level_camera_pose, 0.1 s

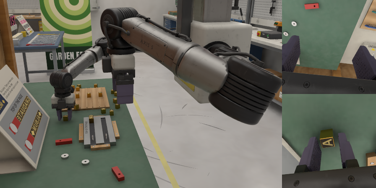R -344 527 1167, 0 100 0, 100 0 7, 33. L -49 241 689, 0 100 0, 19 0 -98, 94. Base. Camera 551, 0 34 94, 100 0 0
R414632542500600500600500507033 L488560422500600500519500402094 B500500500

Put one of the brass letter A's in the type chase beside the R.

R414632542500600500600500507010
